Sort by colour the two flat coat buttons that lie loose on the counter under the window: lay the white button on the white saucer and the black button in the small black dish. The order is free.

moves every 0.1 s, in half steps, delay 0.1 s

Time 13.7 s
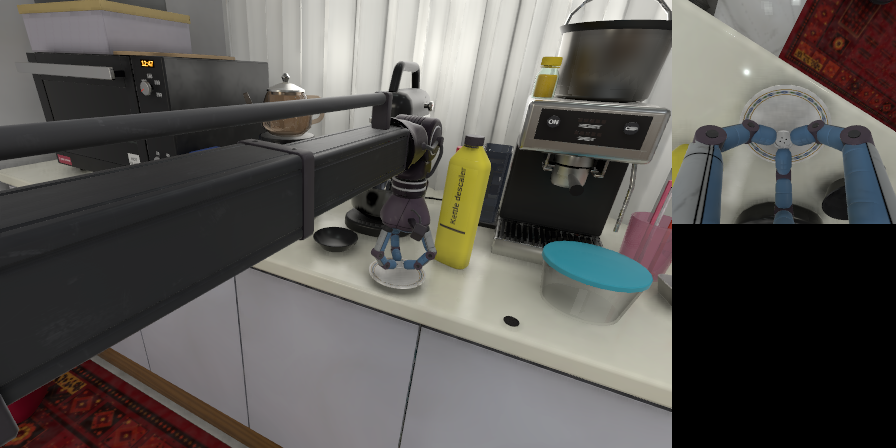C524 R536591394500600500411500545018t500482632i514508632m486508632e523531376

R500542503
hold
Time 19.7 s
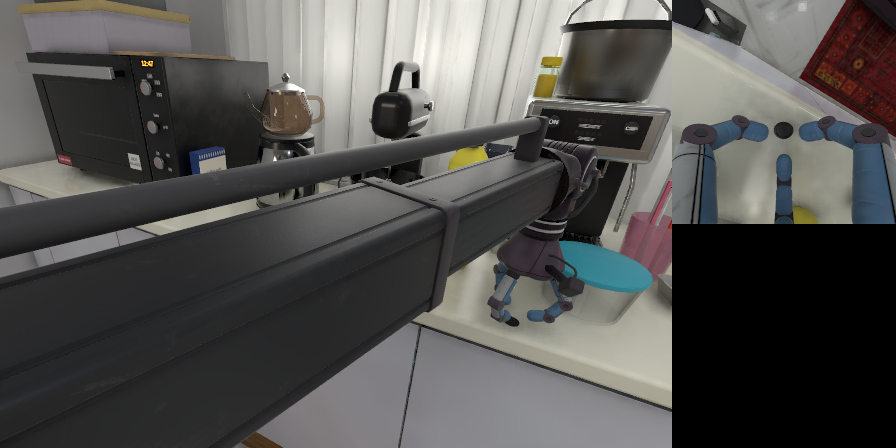C524 R579594364500600500411500545037t500473632i523513632m477514632e561535350

hold
hold
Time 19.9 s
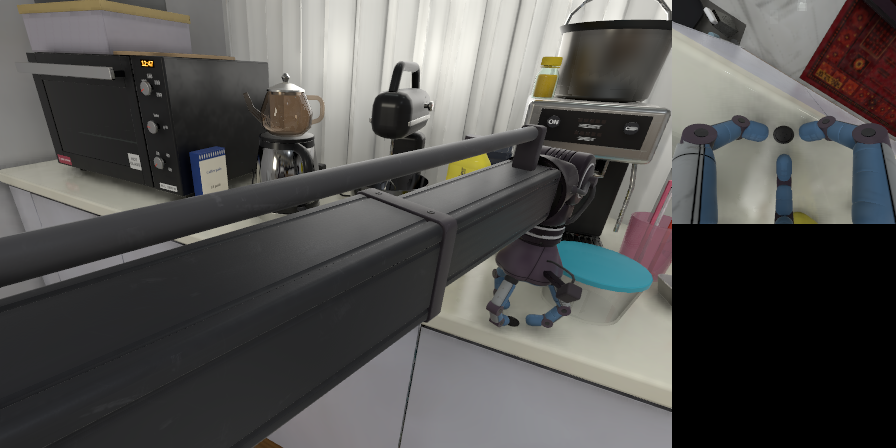C524 R579595364500600500411500545037t500473632i523513632m477514632e561537350

hold
R501524502
R501526502
R501530502
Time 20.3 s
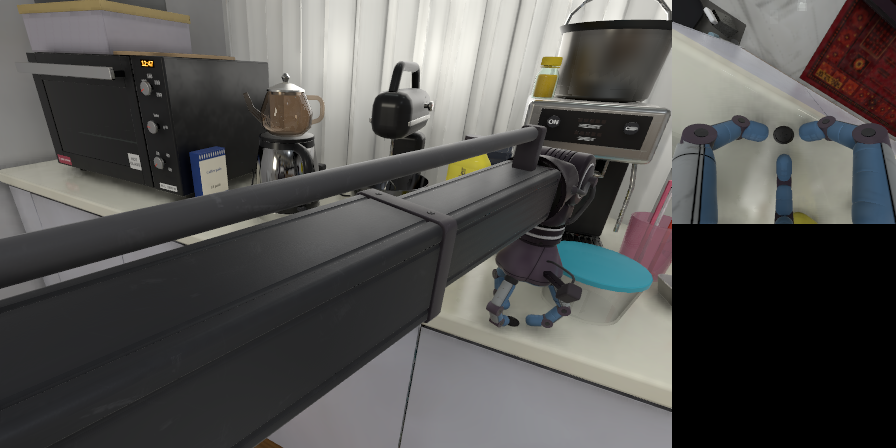C524 R579595364500600500411500545037t500473632i523513632m477514632e561537350

R501532502
R501532502
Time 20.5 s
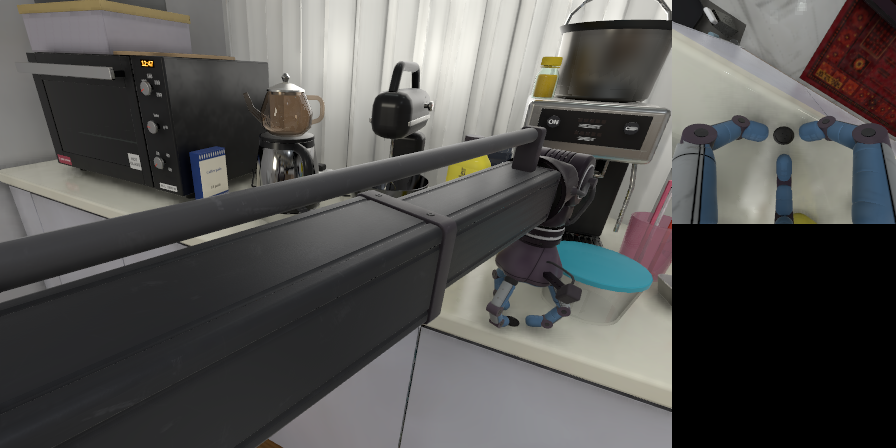C524 R579596364500600500411500545037t500473632i523513632m477514632e561537350

R501532502
R501532502
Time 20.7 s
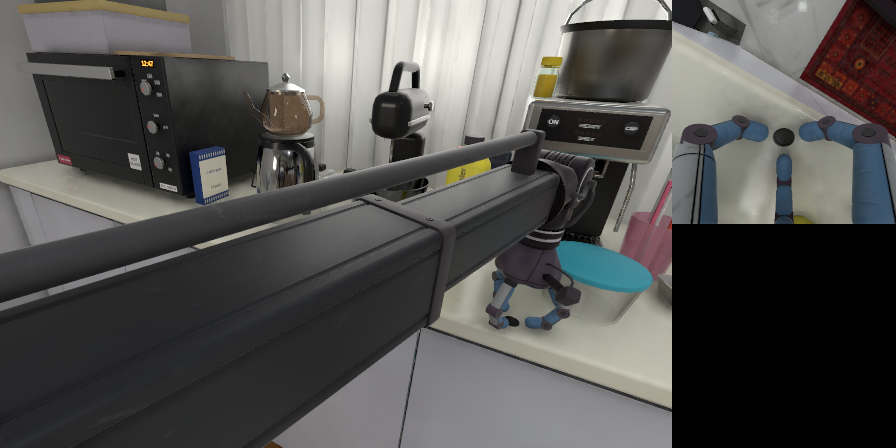C524 R579597364500600500411500545037t500473632i523513632m477514632e561538350

R501534502
R501522502e490500483
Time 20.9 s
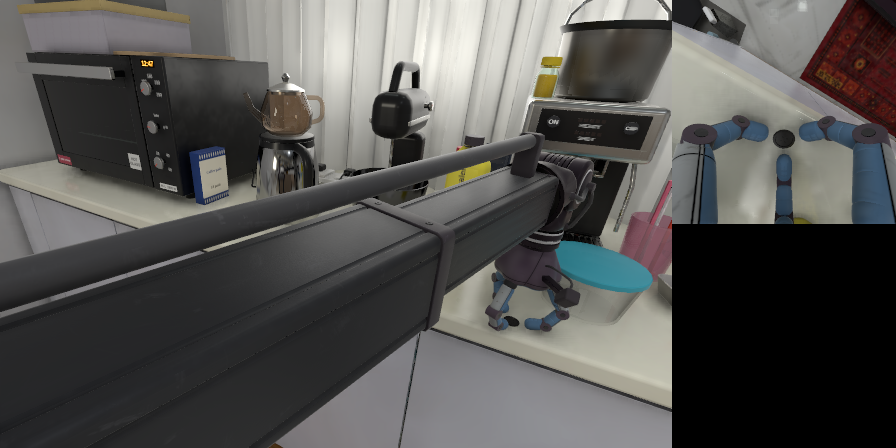C524 R579597364500600500411500545037t500473632i523513632m477513632e561539350

Rt500500501i500501501
Ri500501502m500500502
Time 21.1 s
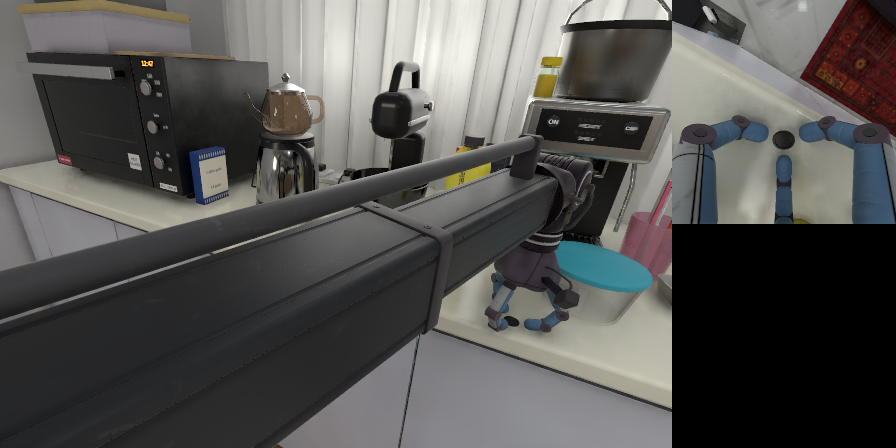C524 R579598364500600500411500545037t500473631i523513631m477513631e561539350

Rt500500502
Rt500500501
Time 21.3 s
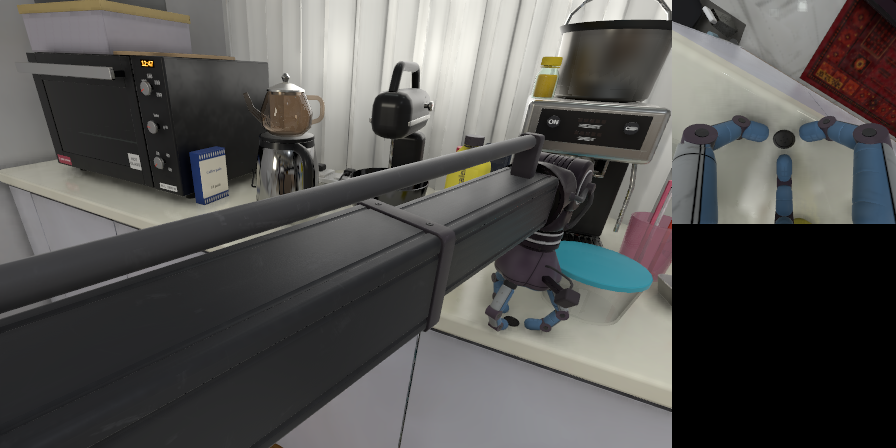C524 R579597364500600500411500545037t500473632i523513632m477514632e561539350

Rt500502500i499499501m501499501
Rt500507500i494496500m506496500
Rt500512500i490494500m510494500
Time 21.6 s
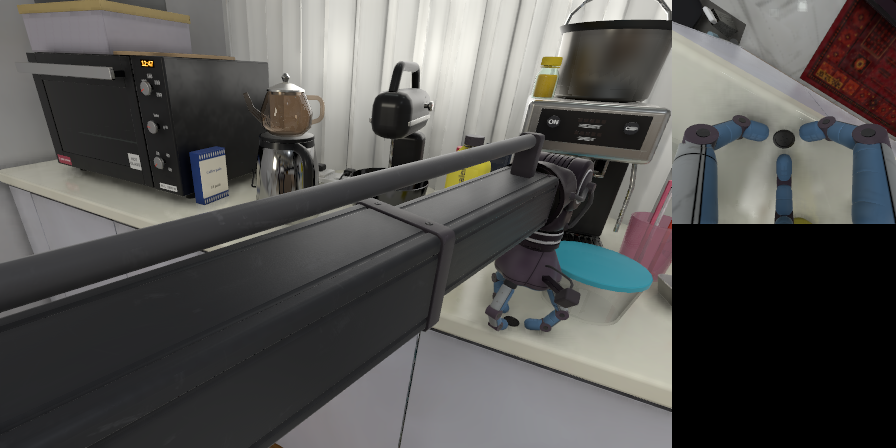C524 R579597364500600500411500545037t500474633i523513633m477513633e561539350

Rt500511500i490494500m510494500
R501524502t500499499i498499499m502499499
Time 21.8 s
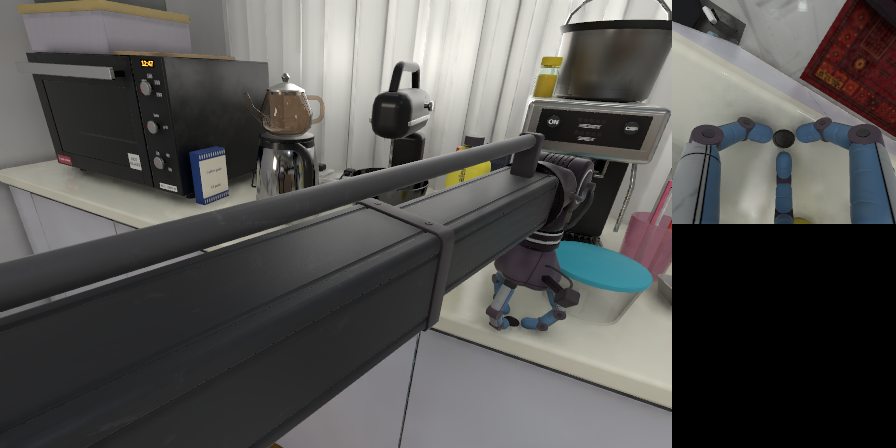C524 R579597364500600500411500545025t500480633i518510633m482510633e561539350

Rt500499498i497498497m503498497
Rt500500498
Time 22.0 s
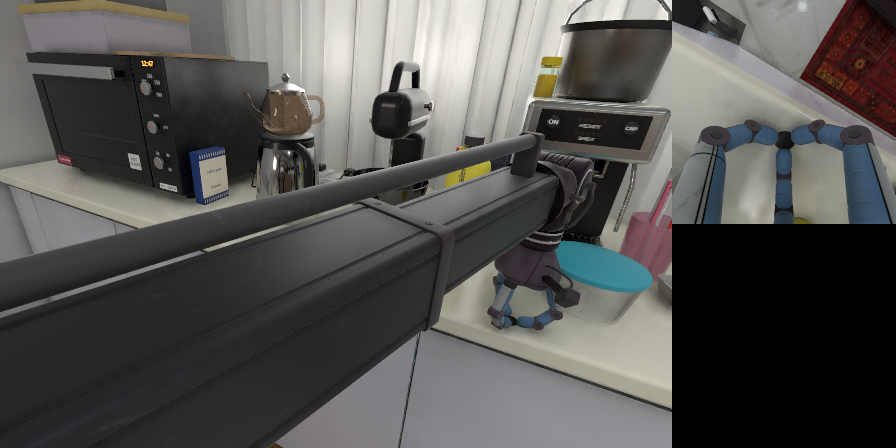C524 R579597364500600500411500545018t500483633i515509633m485509633e561539350

Rt500502499i496498498m504498498
Rt500502499m504498498
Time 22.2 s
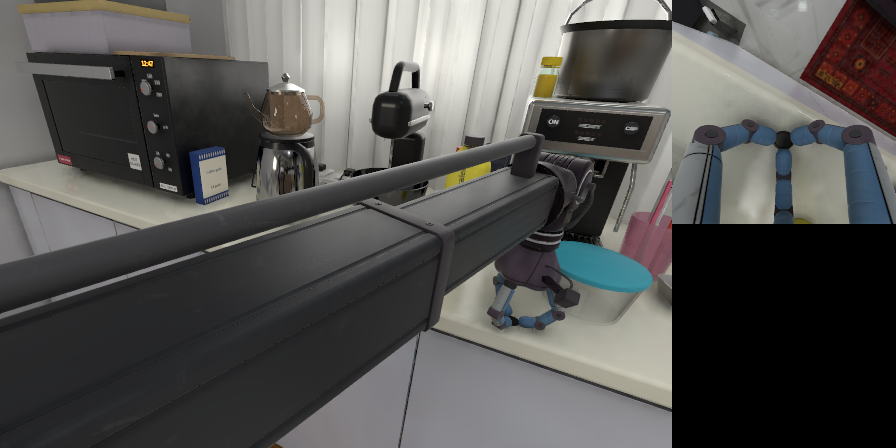C524 R579597364500600500411500545019t500482631i515508631m485508631e561539350

Rt500503499i495498498m505498498
Rt500504498i494497497m506497497
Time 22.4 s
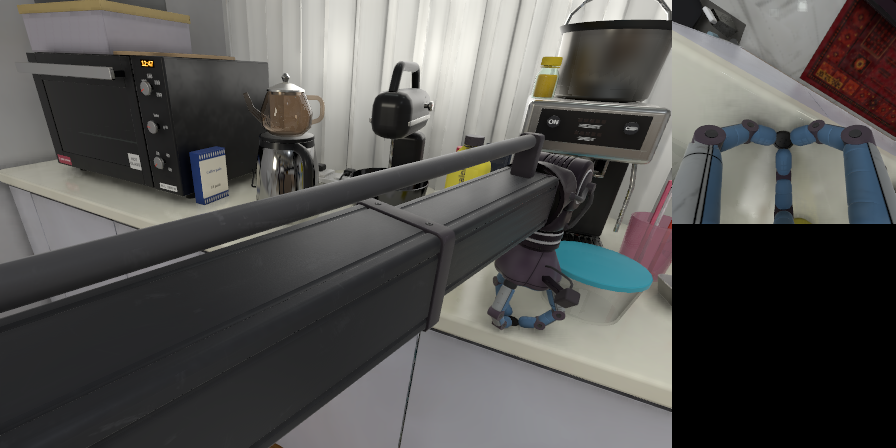C524 R579597364500600500411500545018t500482632i515508631m485508631e561539350

hold
Ri494497496m506497496
